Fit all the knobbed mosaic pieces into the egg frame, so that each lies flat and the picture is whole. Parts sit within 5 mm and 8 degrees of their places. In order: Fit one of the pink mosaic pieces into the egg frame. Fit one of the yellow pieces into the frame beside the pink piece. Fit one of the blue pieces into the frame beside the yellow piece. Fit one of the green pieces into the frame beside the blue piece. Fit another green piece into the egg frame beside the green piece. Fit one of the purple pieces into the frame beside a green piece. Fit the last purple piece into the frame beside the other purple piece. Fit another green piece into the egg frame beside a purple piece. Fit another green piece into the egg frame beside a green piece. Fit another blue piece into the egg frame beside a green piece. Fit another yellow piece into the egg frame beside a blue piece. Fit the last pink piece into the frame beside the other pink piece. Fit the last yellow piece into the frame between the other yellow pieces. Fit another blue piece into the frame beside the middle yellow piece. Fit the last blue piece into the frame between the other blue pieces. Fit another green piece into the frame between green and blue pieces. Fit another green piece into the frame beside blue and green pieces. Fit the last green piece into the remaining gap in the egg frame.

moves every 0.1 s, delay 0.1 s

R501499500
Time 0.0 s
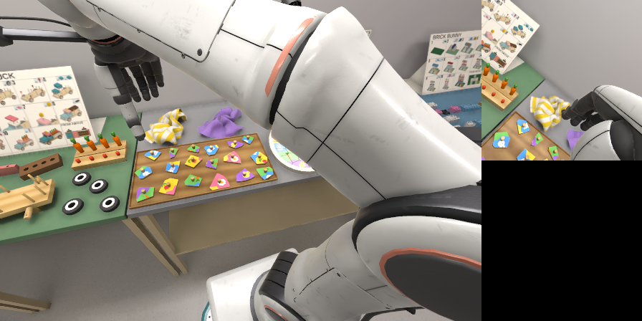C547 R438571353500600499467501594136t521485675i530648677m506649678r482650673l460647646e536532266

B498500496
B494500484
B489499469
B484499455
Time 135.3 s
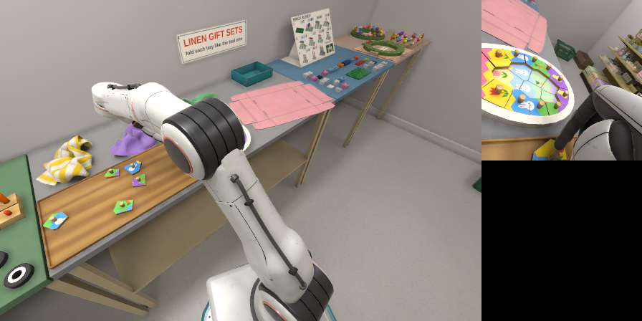C547 R447638383506600501599494510002t521550676i523583678m509561606r486557594l470555584e487551308

Ri500496500
Rt500499500i499498499
R501500499t500503499i500495498m500500498r500500498l500500499
R501499499t501507498i501492497m500499495r500500496l501500496
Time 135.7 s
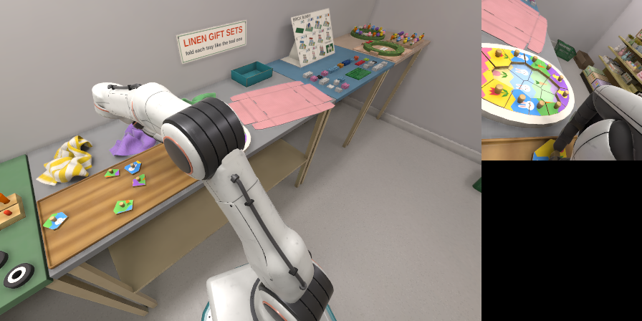C547 R447638383506600501599494510000t521550676i523581678m509561606r486557594l470555584e487551308

R501493499t501510497i501492497r500500496
R501486500m500500495r500500496l501501496
R502479501500498500500i501492498m500500495r500500496l501501496
R503476502500496500500r499500496
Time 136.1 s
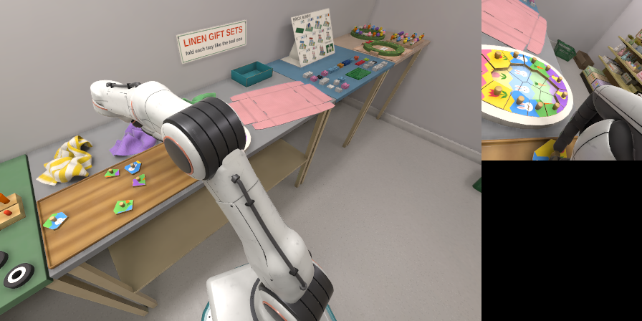C547 R447635383506600501599494510000t521551676i523580677m509561600r486557589l470556580e488551307

R505478506500490500500m500500496r499501496l500501497
R507484510500483500500m500500496r500501496l500501497
R509491514500477500500
R510496517500473500500m500500496r500501496l500501497
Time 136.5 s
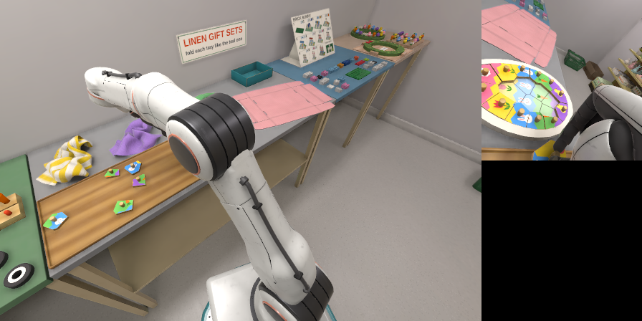C547 R449627387506600501595494529000t521551676i523580678m509562595r486558584l470557576e493546303

R512498519501470500500m500500496
R512499519501470500500
R511499519501470500500m500501497r499502498l500501499
R511499519502470501500
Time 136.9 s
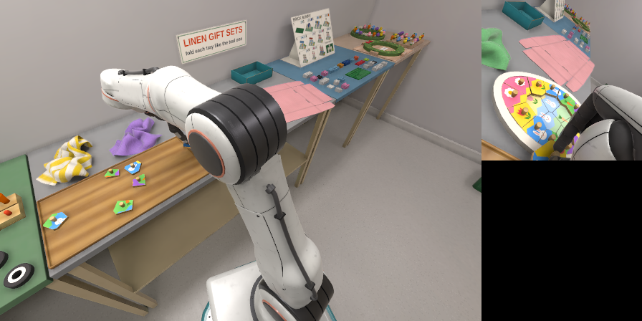C547 R453627396505600503573494568000t521551676i523580678m509562591r486558581l469558573e503540297

R511498518502470501500
R512498518501470501500m500501499r500502499
R512499519501470501500
R512499519502471501500
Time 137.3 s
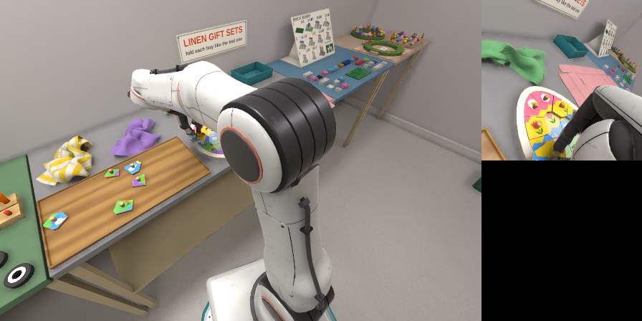C547 R457627404503600504535495593000t521551676i523580678m509563589r486560580l469559573e513536291

R511498518501471501500
R511498517501472501500
R510499516501475501500
R509499514501478502500
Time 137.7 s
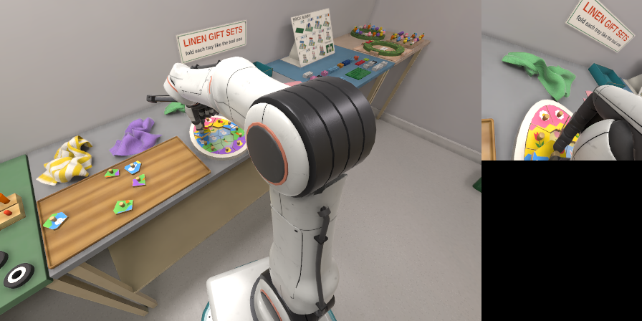C547 R461627412501600505493495600000t521551676i523580678m509564589r486561579l469559573e518535290

R508499512501481502500
R508499512501483501500
R507499511501484501500
R507499510500484501500
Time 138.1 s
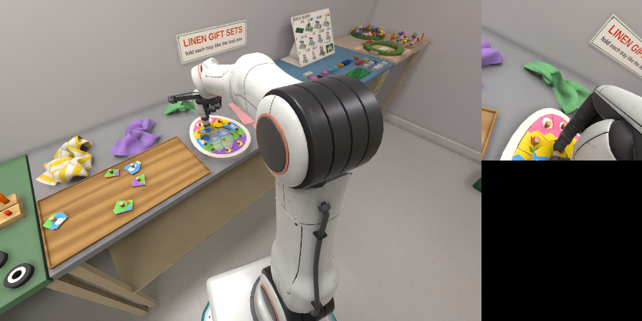C547 R464627418499600505465495594000t521551676i523580678m509564589r486561579l469559573e520535294

R507499511500484501500
R506500511500484501500
R506503510500485501500
R505507508500487501500
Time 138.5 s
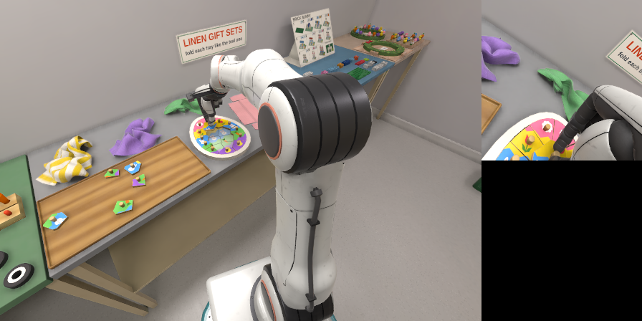C547 R466627423498600505443495582000t521551676i523580678m509564589r486561579l469559573e520537300

R503511505500492501500
R502513502500496501500
R501513500
R501509499
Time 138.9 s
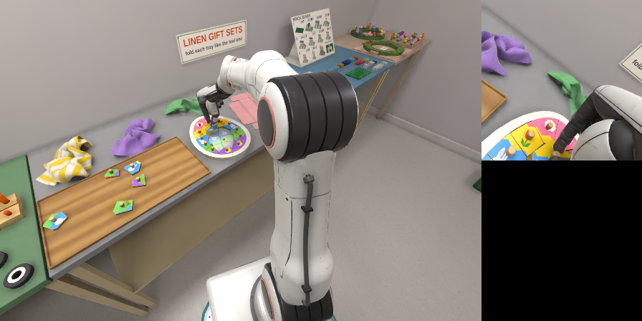C547 R467632425496600504435495575000t521551676i523580678m509564589r486561579l469559573e520539305

R501504499t500508498
hold
hold
hold
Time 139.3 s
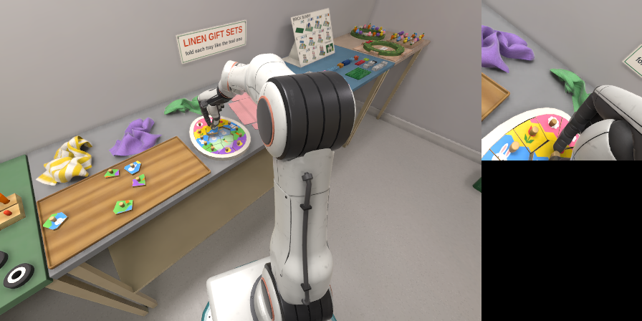C547 R467634425496600504435494576000t521551676i523580678m509564589r486561579l469559573e520539305

R501499499501498500500
R501499500501497501500
R501500500500497501500
hold
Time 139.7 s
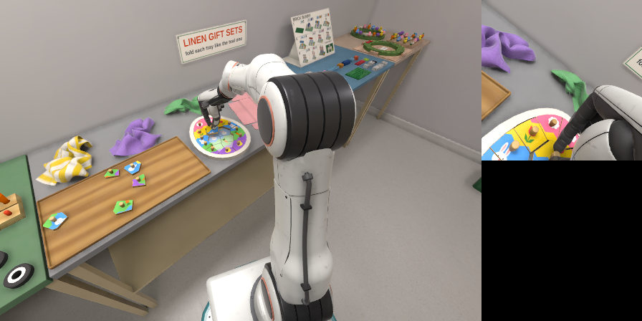C547 R467634425495600505433493574000t521551676i523580678m509564589r486561579l469559573e520539306

R500502499500499500500
R500504499
R500504499
R499503499
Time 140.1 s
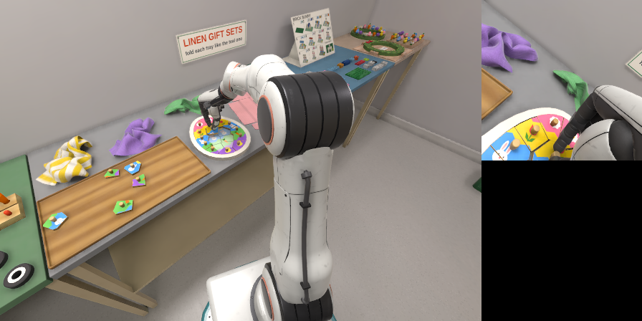C547 R467636425495600504432493573000t521551676i523580678m509564589r486561579l469559573e520540306

R499502500
R499502500
hold
hold
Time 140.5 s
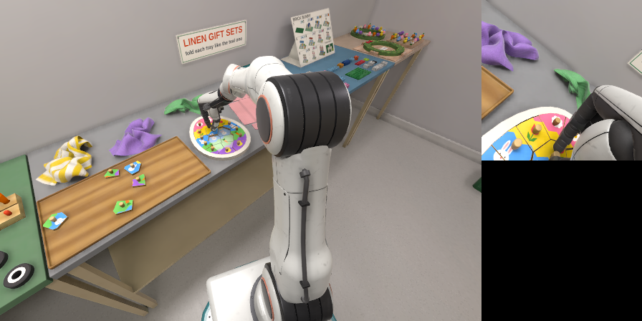C547 R466637425495600504432493573000t521551676i523580678m509564589r486561579l469559573e520540307

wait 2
Rt500507498i501494498
R501500499t500502499i500498499
Rt500499500i500501500
Rt500499500i500501500
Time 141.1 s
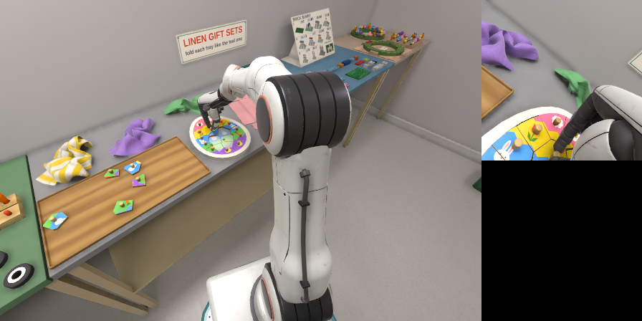C547 R466637425495600504432493573001t521550676i523580678m509564589r486561579l469559573e520540307

Rt500498500i500502500
Rt500498500i499503500
Rt500496500i499504500
Rt500498500i499505500m500500503r500499502l500499502
R500495499m500499507r500498506l501497504
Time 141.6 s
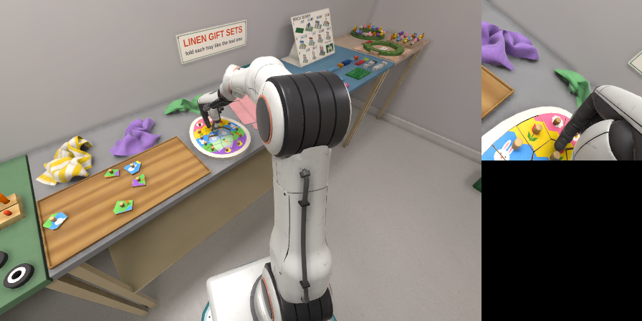C547 R466637425495600504432493573007t521546676i522585678m509564589r486561580l469559573e520540307

R500490499m500496508r500495507l500498504
R500485499m500499509r500498508l501498507
R498483497500501500500
R492484493500504500500m499501506r500501505l501500504
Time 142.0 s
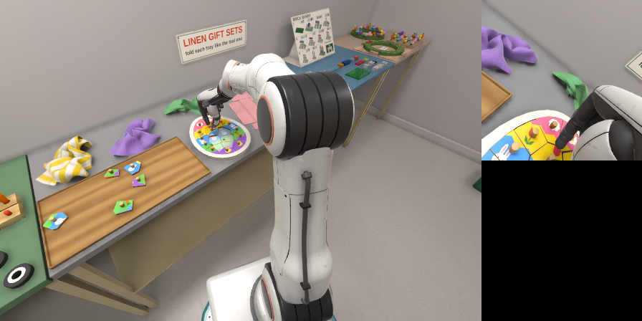C547 R466632425495600505432493573007t521546676i522587678m509562600r486557589l469556580e520539305

R486488488500507500500r500500503l501500502
R480494483500509499500m499500503r500500503l500500503
R476497480500511499500m500500503
R474499479500512500500i501499500m500500502r500500502l501500502
